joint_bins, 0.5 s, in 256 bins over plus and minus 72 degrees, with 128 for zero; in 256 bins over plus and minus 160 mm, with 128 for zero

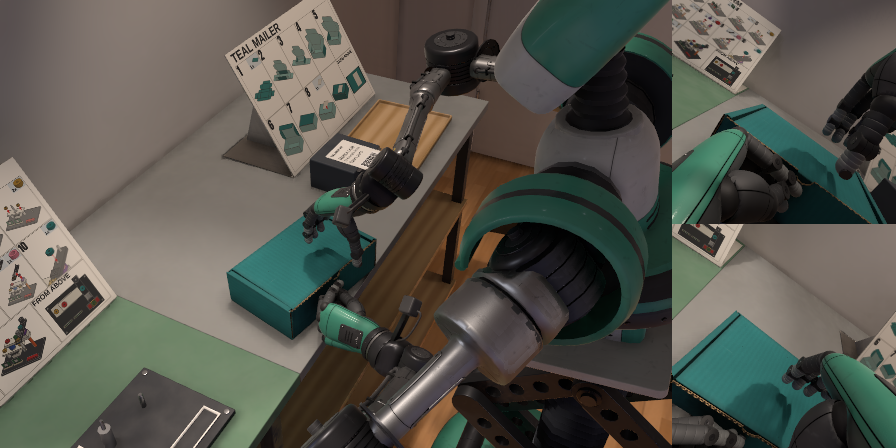R joints 92 18 -95 118 44 -101 109, 421 38 862, 2 0 -100, 98 -19 2, 86, tips 15 -3 124, 21 97 125, 4 99 126, -12 97 122, -28 98 106. L joints 57 57 -113 123 113 65 13, 399 59 789, 49 -84 -24, -87 -46 -16, 0, tips 15 -55 120, 24 -47 124, 5 -40 120, -10 -41 59, -22 -41 54. Torso joints 203. Base. Camera 12 793 1635, 36 -68 -64, -89 -46 -1

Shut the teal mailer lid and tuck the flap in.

137 155 124 157 121 130 124 226 128 128 128 128 128 128 128 127 128 128 128 128 128 128 128 127 116 132 124 136 131 120 0 127 138 133 130 122 130 128 122 131 128 128 130 128 129 129 127 128 128 128
